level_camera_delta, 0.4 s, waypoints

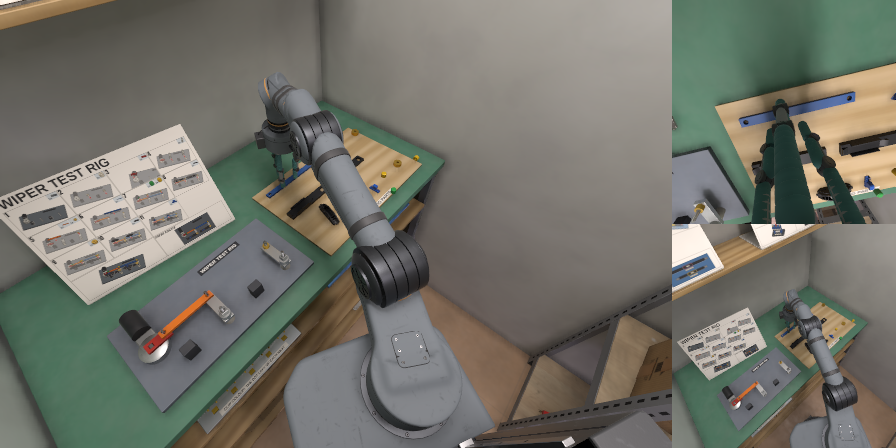R -164 684 722, -6 100 5, 18 -4 98, 47. Camera 732, 0 79 61, 100 0 0

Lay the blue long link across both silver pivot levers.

R501524500500500500500
